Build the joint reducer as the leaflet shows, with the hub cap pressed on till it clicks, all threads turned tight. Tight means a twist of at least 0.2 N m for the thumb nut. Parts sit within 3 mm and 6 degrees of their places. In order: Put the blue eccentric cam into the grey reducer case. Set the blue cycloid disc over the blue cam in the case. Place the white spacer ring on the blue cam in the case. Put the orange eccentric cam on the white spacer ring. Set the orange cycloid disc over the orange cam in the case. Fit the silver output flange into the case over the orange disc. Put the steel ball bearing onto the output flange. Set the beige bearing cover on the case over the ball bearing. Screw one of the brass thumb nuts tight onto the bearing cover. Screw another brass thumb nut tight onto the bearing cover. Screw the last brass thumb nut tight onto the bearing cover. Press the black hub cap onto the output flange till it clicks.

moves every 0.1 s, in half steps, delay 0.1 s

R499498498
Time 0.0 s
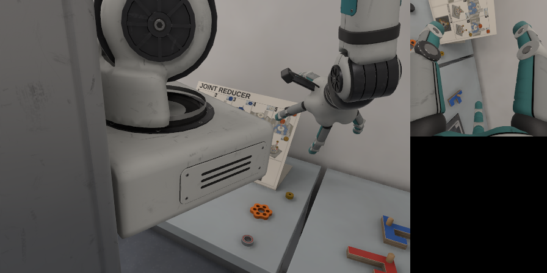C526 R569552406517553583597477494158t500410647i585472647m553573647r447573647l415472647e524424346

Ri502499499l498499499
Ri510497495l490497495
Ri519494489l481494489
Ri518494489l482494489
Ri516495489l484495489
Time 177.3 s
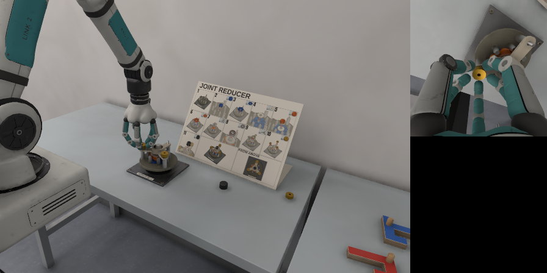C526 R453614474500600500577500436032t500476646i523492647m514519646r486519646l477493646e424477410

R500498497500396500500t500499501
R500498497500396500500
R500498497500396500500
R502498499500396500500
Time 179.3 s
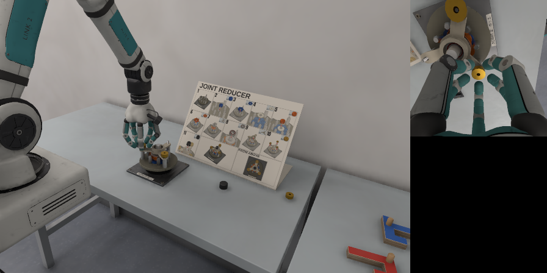C526 R453614474500600500401500487034t500475647i524492647m514520647r486520646l477493646e424477410

R500504497502396499500
R502506499502406499500t500503500i497501500m498497500r501498501l502500501
R500504497500426500500t500505500i495502500m497496500r503495501l505502501
R500502497500450500500t500505500i495502500m497496500r505493500l508503500
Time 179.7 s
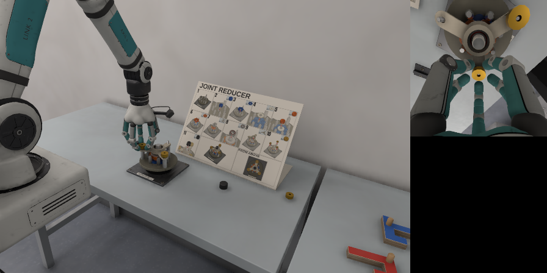C526 R453615474500600500431500427030t500478647i522493647m513519647r487519647l478493647e424477411

R500500497500476500500t500505500i495502500m497495500r503495500l506502500
Rt500505500m497495500r503496500l506502500
Rt500502499i496501498m499497499r502497498l503501498
Rt500506496i489503494m495492494r507491494l510503494
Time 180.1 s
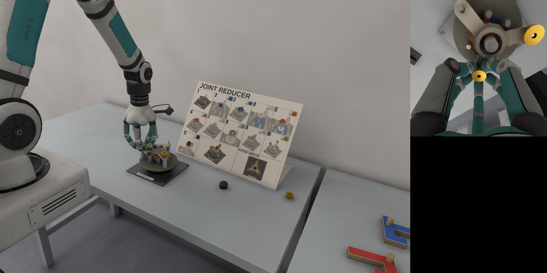C526 R453615474501600500440500420022t500481648i519494648m511516648r489515648l483495648e424477411

R500500497501512502500t500511493i483505490m491487490r510485489l516505489
R500498497501534502500t500513493i481506489m489485489r511484489l518506489
R500496497500558500500
R500496497500584500500m490487491
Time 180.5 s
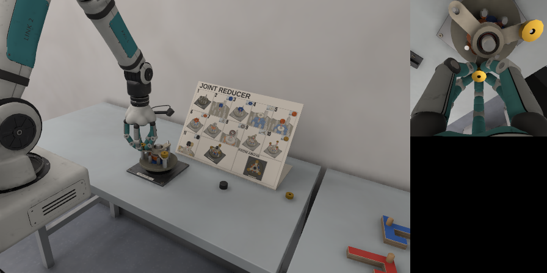C526 R453616474500600500427500432020t500482646i518494647m511514646r491514646l484495646e424477411

R500496497500600500500
R500496497500604500500
R500496497500604500500
R500496497500604500500
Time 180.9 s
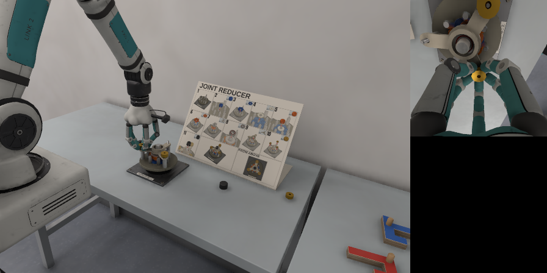C526 R453616474500600500400500500020t500482646i518494647m511514646r491514646l484495646e424477411

R500496497500604500500
R500496497500604500500
R499496496500604500500
R499496496500606500500
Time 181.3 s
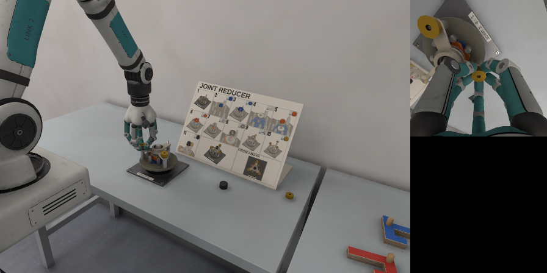C526 R453616474500600500437501577020t500482646i518494646m510514646r491514646l484495646e424478411

R499496496500606500500
R499496496500604500500
R497496497501604502500
R499496498501604502500r509484489
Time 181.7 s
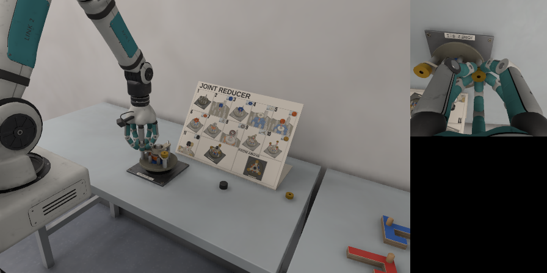C526 R453616474500600500501500600020t500482646i518494646m510515646r490514647l483495646e424477411

R499496498500604500500
R499496498500604500500
R499496498500606500500
R499496498500606500500
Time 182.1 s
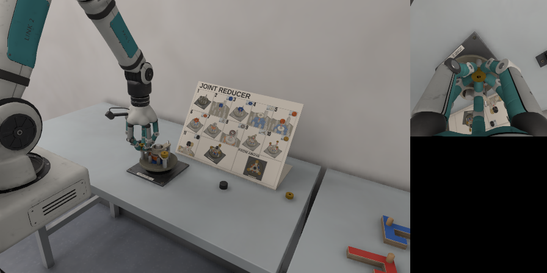C526 R453616474500600500572500569020t500482646i518495646m510515646r490514647l483495646e424478412

R499496498500604500500
R499496498502604499500
R499496498502604499500
R499496498501604502500
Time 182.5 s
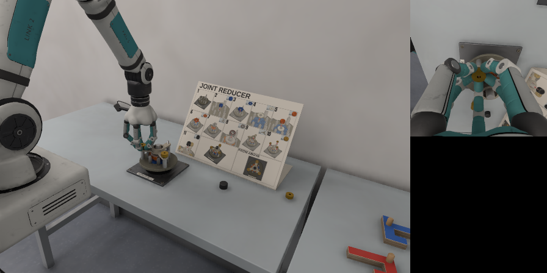C526 R453616474500600500599500487020t500482646i518495646m510515646r490514647l484495646e424477411

R500496500501604502500
R500496500500606500500
R500496500502606499500
R500496500502604499500
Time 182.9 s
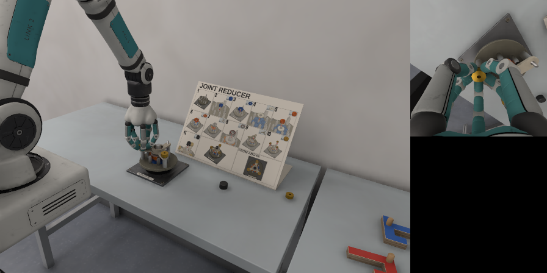C526 R453616474500600500568500426020t500482646i518495646m510515646r490514646l484495646e424478411

R500494500500604500500r510483489l517507490
R500496500500600500500t500508496i487503493m493490494r507488493l512505493
R502496499500582500500t500502499i496501498m498497498r502496498l504501498
R500494497502558499500t500499500i501500500m500501500r499500500l500499500
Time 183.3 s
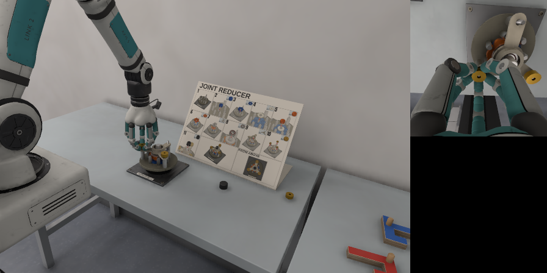C526 R453616474500600500499500400020t500482646i518494646m510515646r490514647l483495646e424478412

R500494497502528499500l500499500
R500492497500500500500t500499500m500500499r500500499l499500500
R502490499500472500500i500500499m500500499r500501499
R502490499500448500500t500497499i503499499m502502499r498503499l497499499
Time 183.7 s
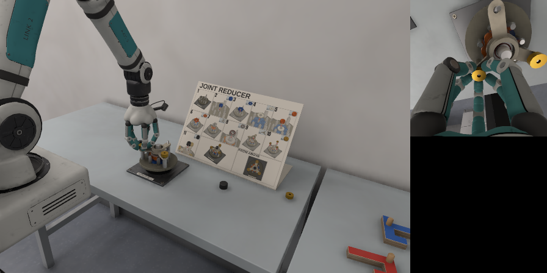C526 R453615474500600500485500401024t500480647i520494647m511517646r488516647l482494647e424477411

R500492497500424500500t500495500i505498500m504504500r496505500l494498499
R500496497500406500500t500496500i504498500m504504500l495498500
R500498497500400500500m502502500r498503500
R500500497500400500500t500499500m501500500r500501500
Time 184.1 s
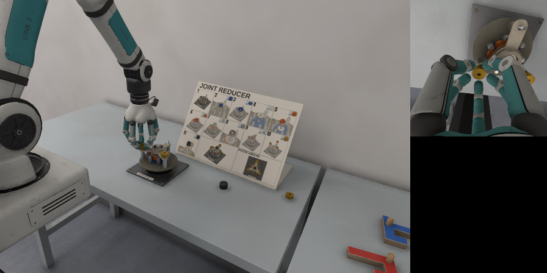C526 R453614474500600500544500410034t500476646i524493646m514520646r485520647l477492646e423477410

R500498497498398501500m500500501
R500498497498398501500
R500498497501398502500
R500498497501398502500
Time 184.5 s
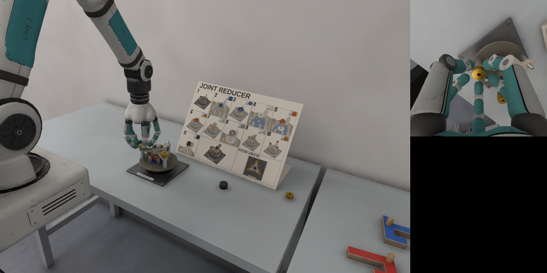C526 R453614474500600500597500476035t500475646i524492646m515521647r485521646l476492647e424477410

R502498496500398500500
R502498499500398500500
R500498497500398500500
R500498497500398500500
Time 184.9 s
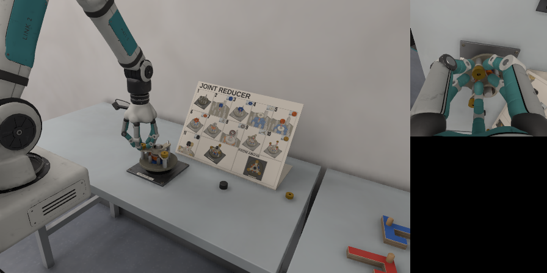C526 R453614474500600500591500542035t500475646i524492646m515521647r485521646l476492647e424477410

R500498497500398500500
R502498499500400500500
R500500497500400500500
R500500497500398500500
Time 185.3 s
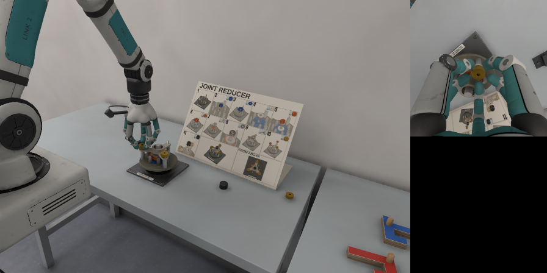C526 R453614474500600500527500596035t500475646i524492646m515521647r485521646l476492647e424477410

R500498497500398500500
R500496497500398500500
R500498497500398500500
R500498497500398500500
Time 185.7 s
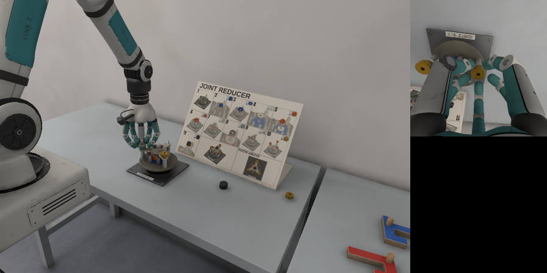C526 R453614474500600500451500587035t500475646i524492646m515521647r485521646l476492647e423477410

R500500497500398500500
R500504497500398500500
R500506497500402500500t500501500i499500500m499498500r501499500l502501500
R500504497500418500500t500505500i496501500m497495500r503496500l505502500
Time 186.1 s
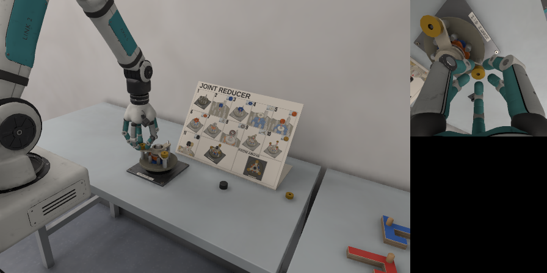C526 R453615474500600500407500538035t500475646i524492646m515521647r486521646l476492647e424477411

R500502497500440500500t500508500i492502500r505493500
R500500497500468500500t500505500i491503500m497495500r503496500l505502500
R502500499500490500500t500501500i496502500m496495500r503495500l505502500
Rt500501499i499501499m498498499r501498499
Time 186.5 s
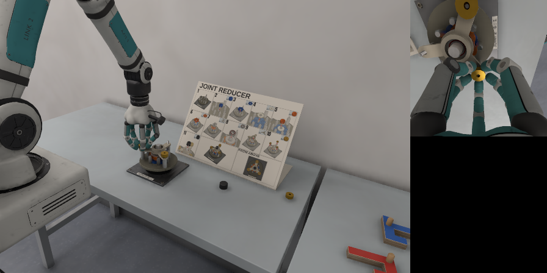C526 R453615474500600500400500501023t500480647i518494647m511515647r489516647l481494647e424477411

Rt500506497i493502496m495494496r504493496l507502496
R500500497500504500500t500512494i485504491m491488490r509488491l514504491
R500498497500522500500t500518490i476507484m486481484r513481485l522507484
R500498497501546502500t500516492i479507487m488483487r512483488l520506487
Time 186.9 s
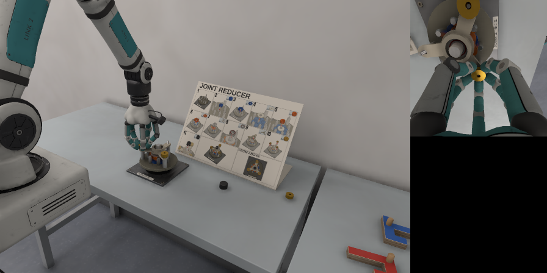C526 R453615474500600499400500504020t500481646i517494646m510514646r490514646l483495646e424478412

R500496497503572500500l520504488
R500496497502592499500
R500496497500600500500t500517490i477509485m487481486r513481486l523504486
R500496497500602500500t500521487i473510481m484478482r515477481l527505481
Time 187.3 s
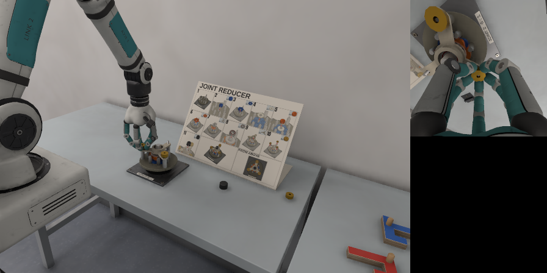C526 R453616474501600500425500566019t500482646i517494646m510514646r491514646l483496646e424477411

R500496497500604500500t500522486i472511480m484477481r516476480l528505480
R500496497501604502500
R500496497501602502500
R500496497500602500500
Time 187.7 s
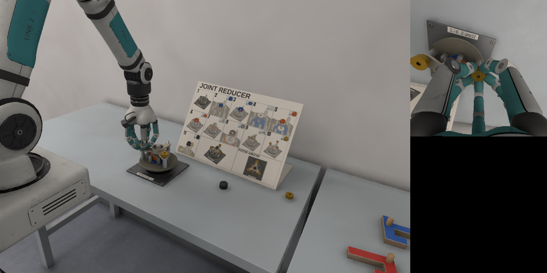C526 R453616474500600500484500599019t500482646i516494645m509514646r490514646l483496646e424477411

R500496497500604500500
R500496497500604500500
R500496497500602500500
R499496498501602502500
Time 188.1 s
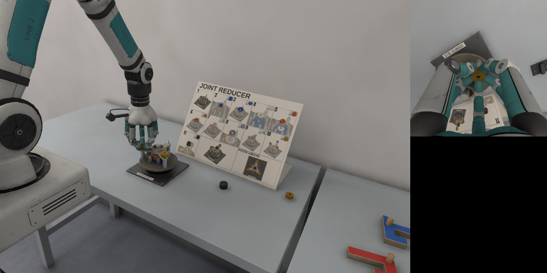C526 R453616474500600499558500581019t500482646i516494645m509514646r490514646l483496646e424478412

R499496498501602502500t500521487m485476481l529504480
R499496498500604500500
R499496498500598500500
R499496498502586499500
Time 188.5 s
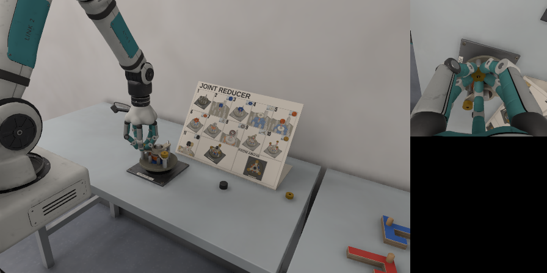C526 R453616474500600499598501518019t500482646i516494646m510514646r491514646l483496646e424478412

R499496498502578499500
R499496498500576500500
R499496498500574500500i473513480r514475480l529501480
R500496500500574500500i474515480m481478481r512474481
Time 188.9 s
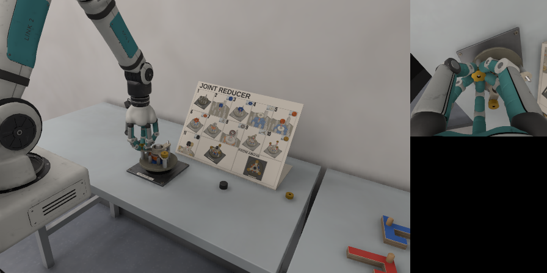C526 R453616474500600500588500453019t500483646i515491646m514512646r495516645l484496645e424478411

R500496500502574499500i474517480m479480481r509472481l528501481
R500496500502574499500
R502496499500564500500i475518479m478480480r507471480l527501482
R500496497500540500500i476518480m477482481r505469480l529498481
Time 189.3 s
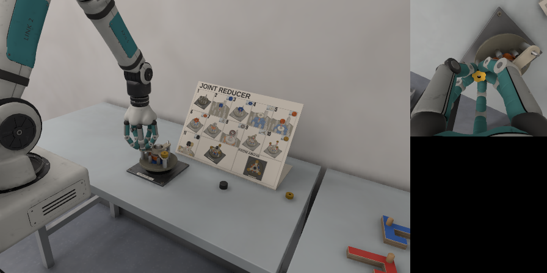C526 R453616474500600500557500418019t500483646i514491645m515510645r497518645l483498645e424478412

R500496497500516500500i477520480m475485481r503468480l530495481
Ri478521481r502467481l531493481
Rt501520487i478522481m474486482r501467480l531492480
hold
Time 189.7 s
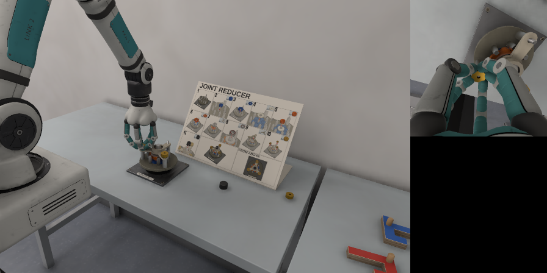C526 R453616474500600500548500412019t500483646i514491645m514509645r497517645l483498645e424478412

Rt501520487i479523481m473487482r500466480l532492480
Rt501513493i484511489m486489490r502478489l521499489
Rt500502499i497501499m498498499r501496499l504500499
R497496497t500499500i499497500m501499500r501501500l500501500
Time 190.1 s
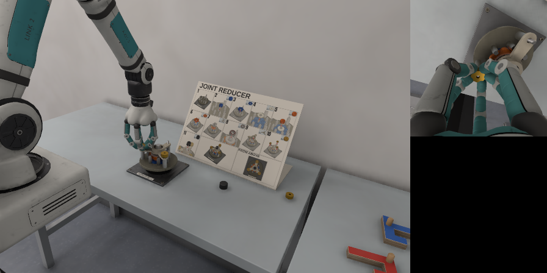C526 R453616474500600500548500412019t500483646i515494645m514510645r495517646l482497646e424478411

Ri500498499m501500499
Rt500500499m500500499r500500499l500500499
Rt500500499i500499499m500501499r499500499l500499499
Rt500497499i502498499m501503499r497502499l496498499
Rt500494500i505499500m501507500r493503500l495496500
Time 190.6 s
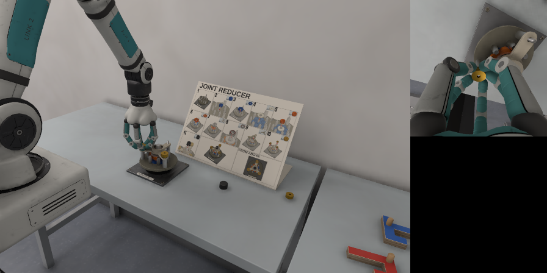C526 R453615474500600500547500412024t500480646i517491646m517511646r496520645l480498646e424477411

Ri506501501m499509501r490502501l495496501
Rt500497501m498507501r492500501l498497501
R502496499
R502490499i501501501m499501501l500499501
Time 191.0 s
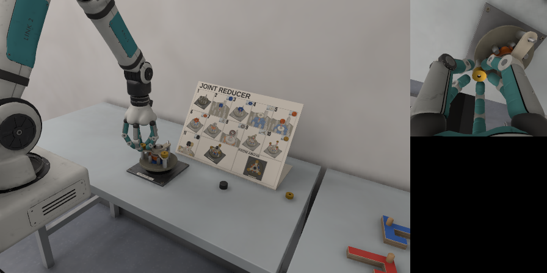C526 R453615474500600500547500412034t500475646i523491646m515519646r487521646l476493646e424477411

R500480497t500499500i502500500m500501500r499500500l499499500
R500466497503498500500m500501500l499499500
R509450495507494496500i501500500
R526430491519486489500
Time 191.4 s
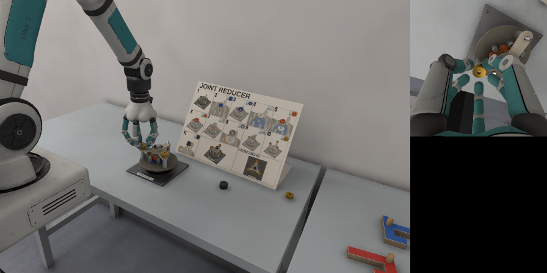C526 R453610474500600501548501412035t500474646i524491646m515521646r486521646l475492646e422475406

R547424487532482479500
R563440481540482469500
R577464480539482465500
R596480477528478461500
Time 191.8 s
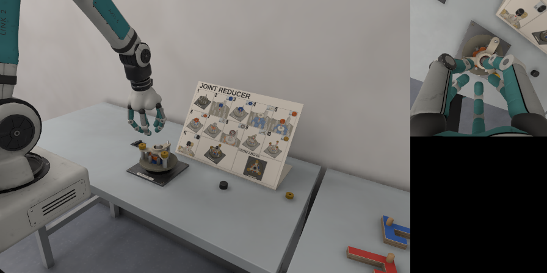C526 R464596472516595526561512421036t500474646i525492647m515521646r485521646l475492646e415469388

R613488476513474460500
R623494475497470466500
R629500473484466469500
R632500473476460468500
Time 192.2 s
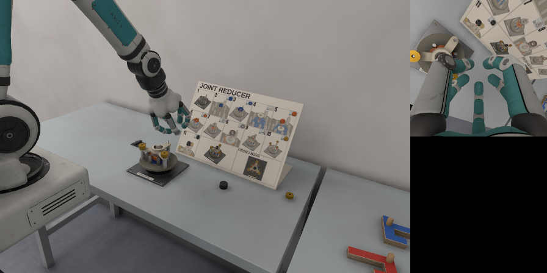C526 R493594467534586537579495440036t500474646i525492647m515521646r485521646l475492646e421470389

R630500472473456468500
R629500470470454468500
R628502469469452466500
R628500466467452467500
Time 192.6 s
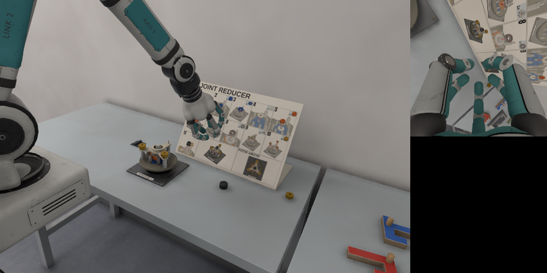C526 R521594461543584533590464474036t500474646i525492647m515521646r485521646l475492646e433474394

R628500463466452469500
R626502460464452470500
R623506457464454473500
R620512454464456476500
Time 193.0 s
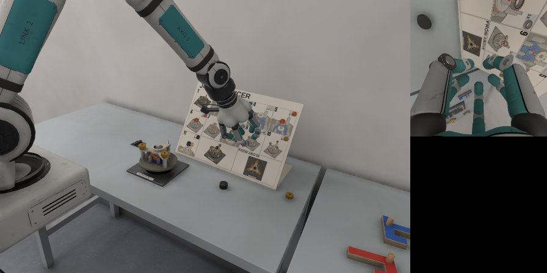C526 R545594454549582528583446513036t500474646i525492647m515521646r485521646l475492646e447480397

R615520453463460487500
R599530459462464508500
R583536465464470525500
R561538473469476531500
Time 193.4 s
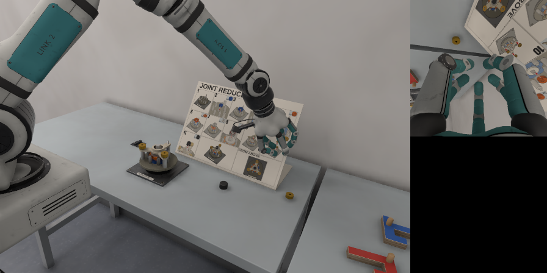C526 R571600444540590518573457554036t500474646i525492647m515521646r485521646l475492646e464493399

R544538478475480532500
R534538482479482534500
R525544487483484530500
R519550489487484524500
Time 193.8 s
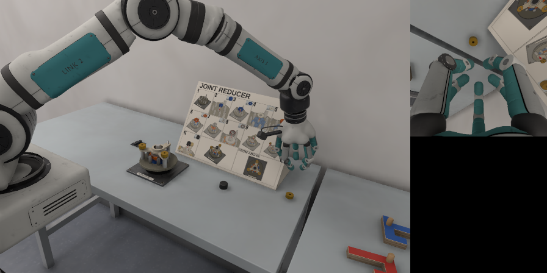C526 R578609440517598507571483568036t500474646i525492647m515521646r485521646l475492646e479513402

R518550490488482523500
R512548493493484519500
R505546496496488511500
R499528498498492504500
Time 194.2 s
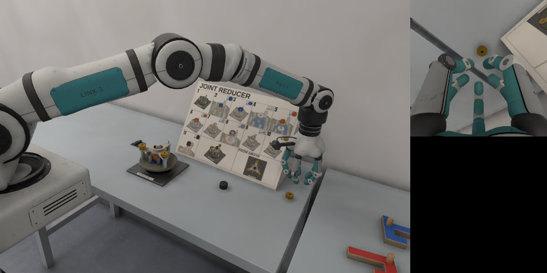C526 R581620438501600500564499577036t500474646i525492647m515521646r485521646l475492646e488534404

R497508500
hold
hold
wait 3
R496496501
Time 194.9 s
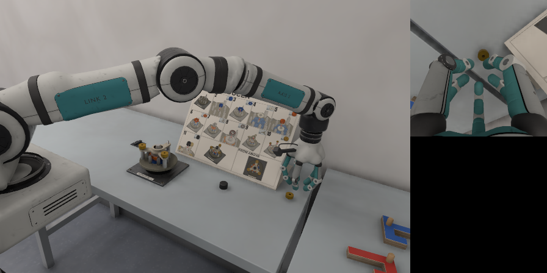C526 R581623438500600500562500579036t500474646i525492647m515521646r485521646l475492646e488535404

hold
R496496501
hold
hold
R497498500500484500500
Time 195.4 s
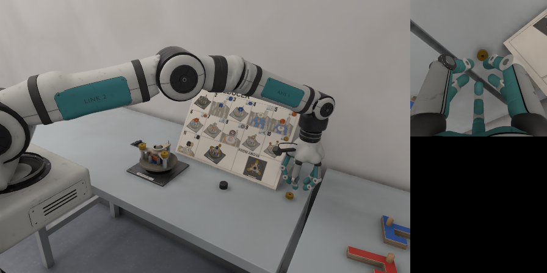C526 R581623439500600500562500579036t500474646i525492647m515521646r485521646l475492646e488535405

R494498500500462500500
R493500501500438500500
R493502501502418499500
R493502501502406499500
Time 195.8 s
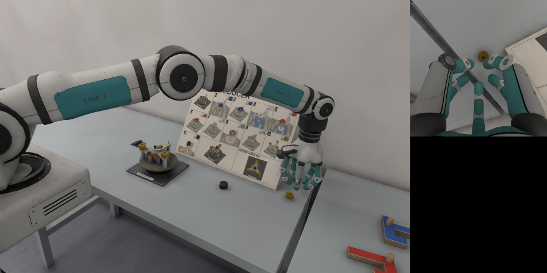C526 R580623439500600500522500598036t500474646i525492647m515521646r485521646l475492646e488534405

R492502499500402500500
R490502501500400500500
R491502502502400499500
R491504502502402499500
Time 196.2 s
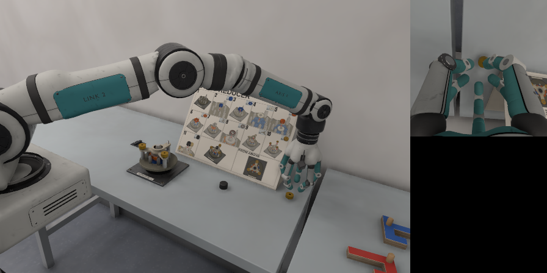C526 R579624439500600500458500591036t500474646i525492647m515521646r485521646l475492646e487532405

R492506499499402498500
R492508499499402498500
R491510502500402500500
R491518502500410500500
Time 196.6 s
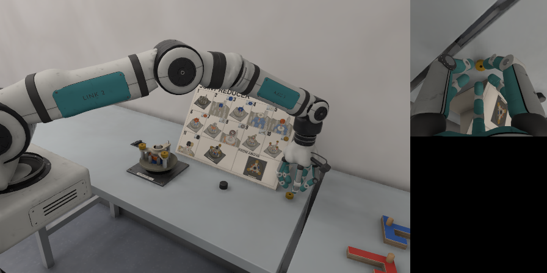C526 R577627440500600500404500529036t500474646i525492647m515521646r485521646l475492646e487532405

R492526499500424500500
R493528498500448500500
R494524500502472499500
R497520500
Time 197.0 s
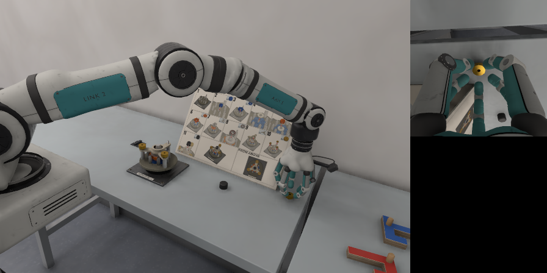C526 R576633440500600500401500488036t500474646i525492647m515521646r485521646l475492646e487534406

R499516498500498500500t500501500i498501500m500499500l501500500
R499508498t500505500i495502500m498497500r502497500l504501500
R497502500
Rt500505500i495502499m498497500l504501500
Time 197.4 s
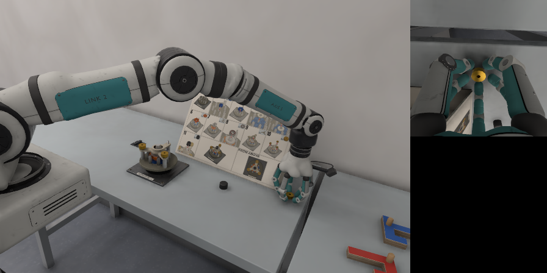C526 R577636440500600500401500487031t500478646i521493647m514519646r486519646l478493647e488536406

Rt500505500i495502500m497496500r502497500l505501500
Rr502497500l504501500
Rm498497500r502497500
Rt500504498i494502496m497496497r503495497l505502497
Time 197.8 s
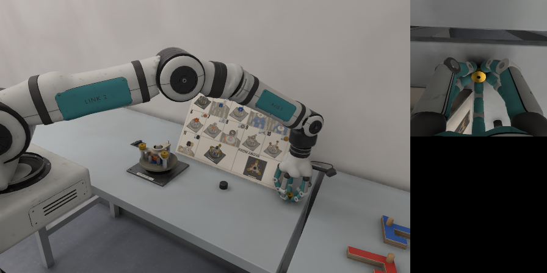C526 R576636440500600500401500487024t500481647i518494647m512516647r488517647l481494647e488536406

Rt500508496i488503493m493491494r506491494l511504494
Rt500509495i487504492m492490493r508489493l513504493
R497496500t500509495l512504493
R497488500t500510495i486504492m493489493r508488493l514505492
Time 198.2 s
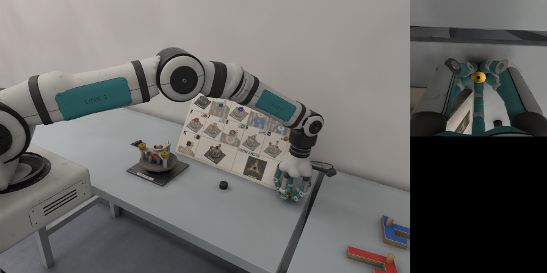C526 R576636440500600500401500487021t500483646i517495646m510515645r489516646l483494646e488536406

R499480498t500510494i485504491m492488492r509487492l514506491
R499468498i484504491m492487491r509487491l515506491
R497458500
R497458500t500510494
